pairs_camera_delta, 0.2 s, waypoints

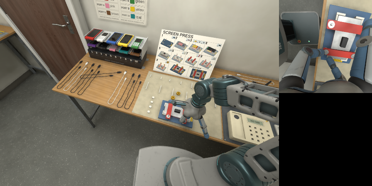R 253 138 667, -1 60 80, 81 -47 36, 16, tips 0 -17 157, 124 0 138, 0 17 157, -124 0 138. Base. Camera 690, 0 -60 -80

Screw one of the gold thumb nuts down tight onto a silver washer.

position x=+0 y=-7 z=-9 rotation rx=-0.1 ry=+0.0 rz=+0.0 grip=+1 thumb thumb_x=+0 thumb_y=+0 thumb_z=+0 index index_x=+0 index_y=+0 index_z=+0 middle middle_x=+0 middle_y=+1 middle_z=+0 ring ring_x=+0 ring_y=+0 ring_z=-1 | base forward=+0 left=+0 turn_left=+0.0
